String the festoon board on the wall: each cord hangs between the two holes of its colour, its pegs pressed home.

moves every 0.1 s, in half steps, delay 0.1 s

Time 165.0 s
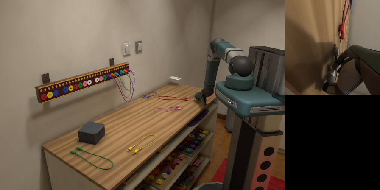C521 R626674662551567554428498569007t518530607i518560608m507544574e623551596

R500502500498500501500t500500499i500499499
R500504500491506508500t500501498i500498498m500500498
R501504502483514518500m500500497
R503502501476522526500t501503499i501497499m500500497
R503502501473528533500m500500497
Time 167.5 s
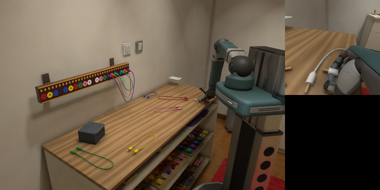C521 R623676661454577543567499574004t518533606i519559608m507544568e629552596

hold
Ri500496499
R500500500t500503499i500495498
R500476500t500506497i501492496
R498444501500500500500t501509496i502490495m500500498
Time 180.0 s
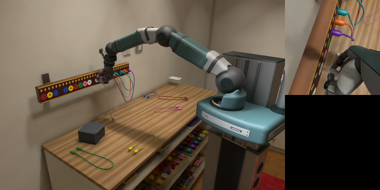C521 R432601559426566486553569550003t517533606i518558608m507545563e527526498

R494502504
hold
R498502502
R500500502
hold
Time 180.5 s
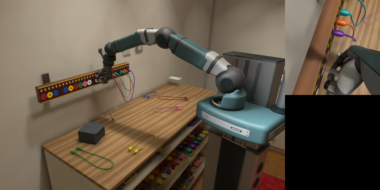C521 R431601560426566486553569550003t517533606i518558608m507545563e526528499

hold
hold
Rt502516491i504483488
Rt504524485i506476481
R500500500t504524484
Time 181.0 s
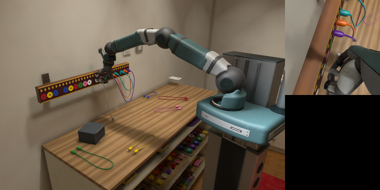C521 R431600560426566487553569550003t517534606i518558608m507545563e526528499

R500500502t504525484i506476482
R498500504
R496500506
R492500508
R490500508
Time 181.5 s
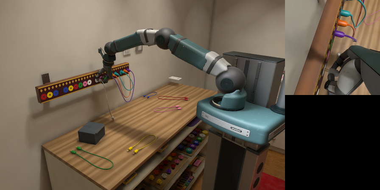C521 R431600560427567486553569550002t517534606i518557607m507545563e526529499

R488500510
R488500508
R488500510
R486500512
R486500510
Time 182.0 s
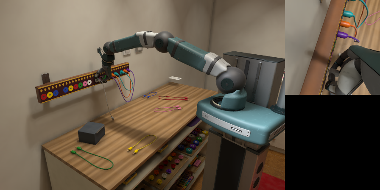C521 R429600562427567486553569549002t515534606i518558607m507545563e525533501

hold
hold
hold
R498500502t504517490i504483489
R500502500t501504498i501495498
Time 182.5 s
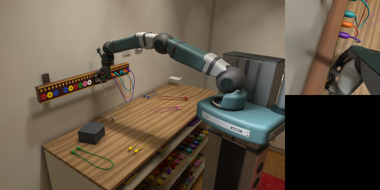C521 R428600562426566487553569549002t515534606i518558607m507545563e524535501

R500502500t500498500i500501500
R500502500t500496501i500503500
R500502498t499494499i499506499m500500501
R502502498t501490499i499510499m500499505
Rt502494500i499508500m500500506
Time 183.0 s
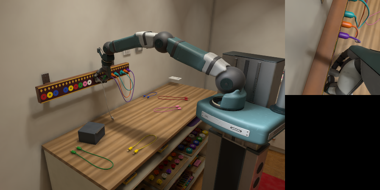C521 R428600562426566487553569550010t515529606i518563607m507545564e525534501

R502502498t502498500i500504500m499500506
Rm499500506
Rm500499505
Rm500500503
R506500500m500500503
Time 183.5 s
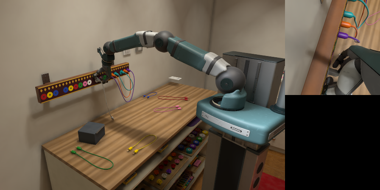C521 R429600562426566487553569550016t517525606i517569607m506544572e525533500

R524490499500502500500m500500503
R544472498
R560452496502498500500m500499500
R558444486506486498500m500500499
R535450469514464495500
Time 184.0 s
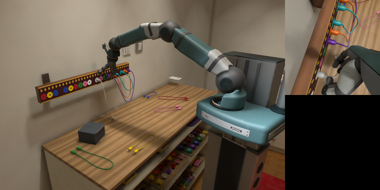C521 R439592561426567487552568551016t517525606i518569607m506543575e531521498

R510460454520446495500
R490472448524438493500
R480484449524438493500
R476492453526438493500
R476498457528438495500
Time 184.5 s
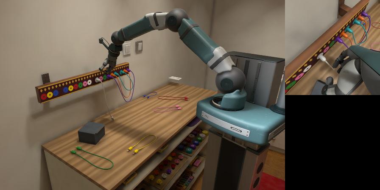C521 R440584548442575467521552583016t517525606i518569607m506544574e537509492

R477506461528440495500
R479512465530440493500
R483522471530440493500
R485528473532442493500
R489538474532442493500
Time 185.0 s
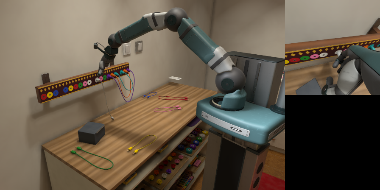C521 R435587539468587464472528592016t517525606i518569607m506544574e536508488

R493546478534442491500
R497556482534444491500
R500564488536444491500
R500570494536444491500
R498574502538446489500
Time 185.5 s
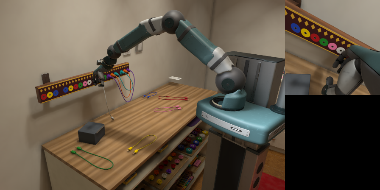C521 R435602535491598483429506570016t517525606i518569607m506544574e532511487

R496580510538446487500
R497586516538448487500
R495596520534454489500
R495600518528464491500
R498586512518478495500
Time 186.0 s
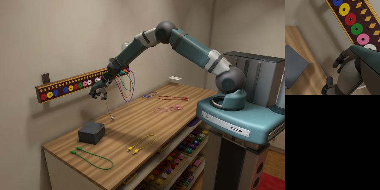C521 R435625540503599515405499532016t517525606i518569607m506544574e526522491

R500560506508490498500
R500528502
R500508500
hold
hold
R500480496496504500500
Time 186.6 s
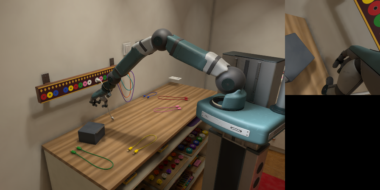C521 R434635542504598520403499525016t517525606i518569607m506544574e522530493

R498464492490510498500
R495474486480520495500
R493496480470530491500
R493512474466536489500
R495514472466540487500
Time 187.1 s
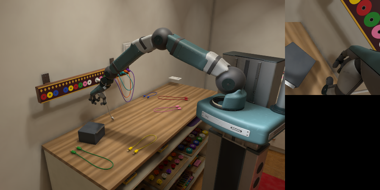C521 R434630538510599502409509541016t517525606i518569607m506544574e522529492

R495516468465544485500
R491518466467546483500
R493518474471544483500
R499516484477540485500
R504522490484530489500
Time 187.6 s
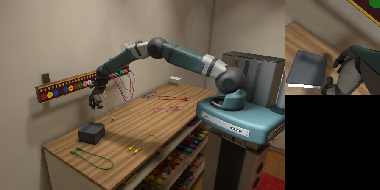C521 R432634529517593467434536566016t517525606i518569607m506544574e517539492

R504532496490520492500
R502526498496510496500
hold
hold
R500500500500500500500
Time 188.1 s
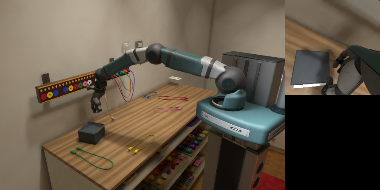C521 R433638527517589459445543571016t517525606i518569607m506544574e515546493

hold
hold
R500502502504490504500
R498498504510480508500
R496484510516468513500
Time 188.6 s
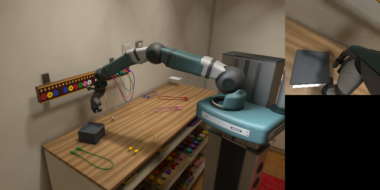C521 R433638528517591462441541570016t517525606i518569607m506544574e516545493

R499472516523460515500
R505468522529456517500
R509470526533454517500
R511470530537454515500
R509474530538456513500
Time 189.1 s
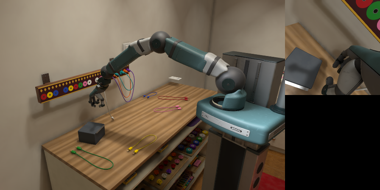C521 R433631534513599492414516548016t517525606i518569607m506544574e520532492

R507492530536462511500
R505512528530470509500
R503532518520482505500
R500542508
R502532502
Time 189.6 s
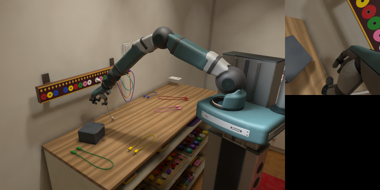C521 R434632542504598520403499525016t517525606i518569607m506544574e523528492

R500512500
hold
hold
R522506487504496500500
R545510476508490500500
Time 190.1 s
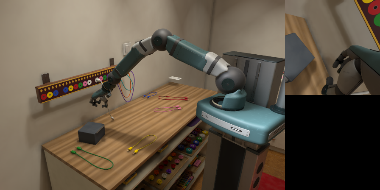C521 R435635542504598521403499525016t517525606i518569607m506544574e522530493

R556522486520480499500
R554536504534470497500
R549546522542464494500
R543548530548462494500
R541550533550464492500
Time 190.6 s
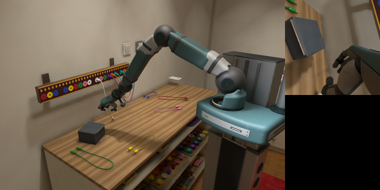C521 R448643543498588547400498500016t517525606i518569607m506544574e524526493

R541554535552466492500
R535562537552468490500
R525566537554470488500
R507560538554470488500
R491554536554472488500
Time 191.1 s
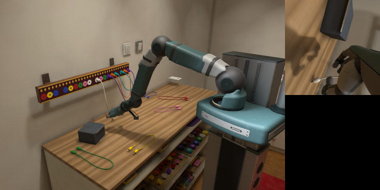C521 R456657553485558580405514472016t517525606i518569607m506544574e522538500

R476550543548476488500
R466546549540482489500
R470538547526490493500
R479528539512498498500
R489516522504500500500
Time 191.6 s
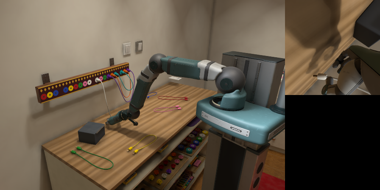C521 R449667566474530592412533465016t517525606i518569607m506544574e520559504

hold
hold
hold
R496504510500502500500
R495508522
R493510528500502500500
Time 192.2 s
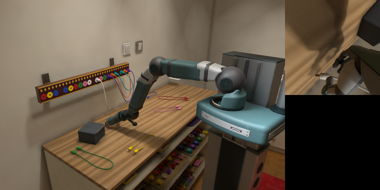C521 R448668569475529592412533466016t517525606i518569607m506544574e520564505

R493508526500502500500
R495508524500502500500
R495506520500502500500
R496504512
hold
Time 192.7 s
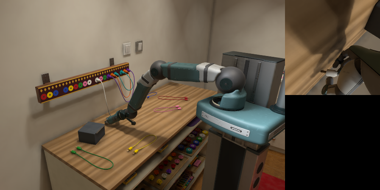C521 R446670575477528593412534468016t517525606i518569607m506544574e521569507

R500502500
hold
R500502502t501505500i500496500
R496500504
R494500508i500496500
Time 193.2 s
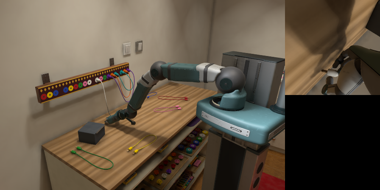C521 R446670576477529593411534468013t517527606i518567607m506544574e521569507

R494500508i500496500
R496500508t500501500i500496500
Rt500501500i501495500
R500500502500500500500t500503500i501495500
R500502500t500503500i501495500
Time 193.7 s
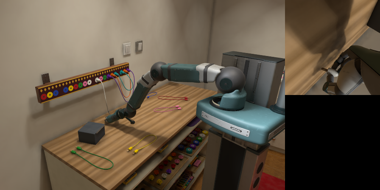C521 R445669578478528593411534468006t518531606i518561608m506544574e522570507

Rt500501500i499500500
Rt500501499i500499499m500500499
Rt500503498i500497498m500500497
Ri501496498
Rt501504499i501495498m500500497
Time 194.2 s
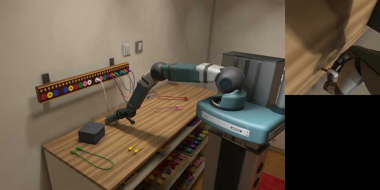C521 R445669578478528593411534468004t518533606i518559607m506544572e522570507

Rm500500497
Rt500503499m500500497
Rm500500497
hold
R500498498t500505498i501495498m500500497
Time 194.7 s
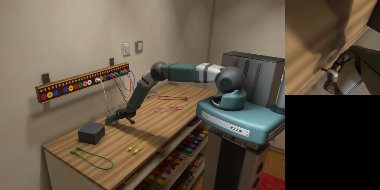C521 R445669578478528593411534468003t518533606i518559608m506544568e522570507

R501478484498500502500t501508496i502491496m500500497
R503456470494500502500t501510495i502490495
R505448460476508509500t501511495i501489494m500501498
R504452454459518516500i501489494m500501498
R502460454449524518500
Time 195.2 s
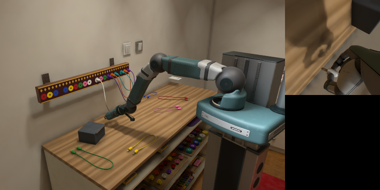C521 R446661571479538590409526468003t518533606i518558608m506544564e521559506

R500466456447528518500
R501470460445532518500
R501472462447534518500
R501474462449534516500
R503474462449536516500
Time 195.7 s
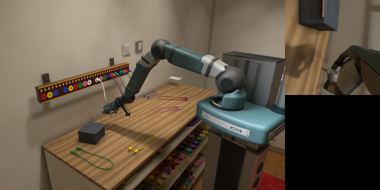C521 R447652557492578562400496493003t518533606i518558608m506545563e522539501

R505472464451538518500
R507472464451540518500
R509472466453542520500
R511472468455544520500
R515470469457544522500
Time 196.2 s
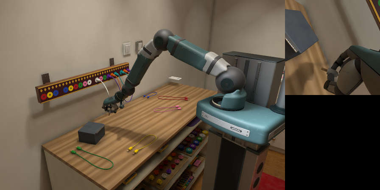C521 R449646547494596529406485530003t518533606i518558608m506545563e524531498

R519470469459544523500
R521468471461544525500
R523468471461544527500
R525468471463544527500
R525468471463544527500
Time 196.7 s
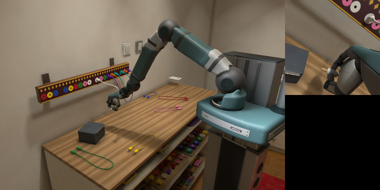C521 R453637538476597498431484570003t518533606i518558608m506545563e529520495

R525468473461544529500
R525464473463542527500
R519442479471532521500
R508418488477524515500
R490414500470526509500
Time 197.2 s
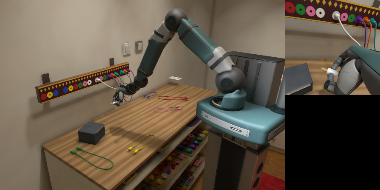C521 R458624531450585482462498593003t518533606i518558608m506545563e536509490

R472424509460532505500
R463448515456538502500
R461468515454542502500
R461476515454546502500
R461474515456548500500
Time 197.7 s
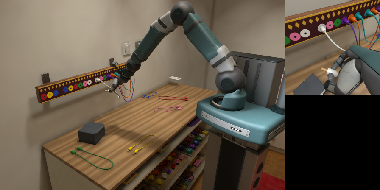C521 R450607533439573471495533594003t518533606i518558608m506545563e541502486

R459476516458548498500
R457480516460550497500
R457482516462552495500
R457482516466550493500
R447488526472546495500
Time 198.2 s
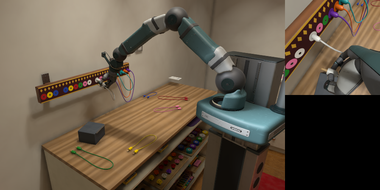C521 R438601538428565476535564568003t518533606i518558608m506545563e536508487

R437496534478538495500
R443506534488524496500
R457508530
R477506517500502500500
hold
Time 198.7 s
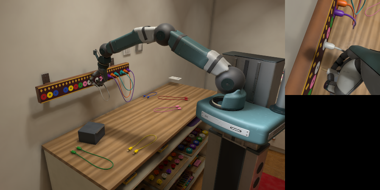C521 R425600546425565484551571549003t518533606i518558608m506545563e525524493

hold
hold
hold
hold
hold
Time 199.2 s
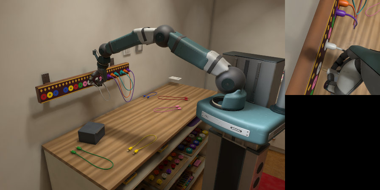C521 R424600546425565485551571549003t518533606i518558608m506545563e524526493

hold
R500500502502498502500
R500498504504496504500
R498498504
R496500502
